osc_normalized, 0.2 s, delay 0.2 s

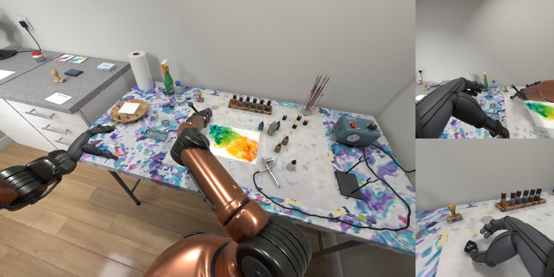R 741 -378 34, 77 7 -63, 9 -100 -1, 36, tips 13 17 104, 20 65 105, 5 65 105, -9 34 54. L 480 56 283, 7 -79 -60, -92 18 -35, 81, tips 13 10 103, 18 -89 104, 3 -89 105, -11 -90 102. Camera 49 -38 677, 58 -32 -75, -48 -88 0

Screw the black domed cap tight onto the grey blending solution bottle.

[0.043, 0.006, -0.031, 0.003, 0.009, 0.012, 0.00, 0.000, 0.000, 0.000, 0.000, 0.000, 0.000, 0.000, 0.000, 0.000, 0.000, 0.000, 0.000, 0.000, 0.000, 0.000, 0.000, 0.000, 0.000, -1.00, 0.000, 0.000, 0.000, 0.000, 0.000, 0.000, 0.000, 0.000, 0.000, 0.000, 0.000, 0.000]
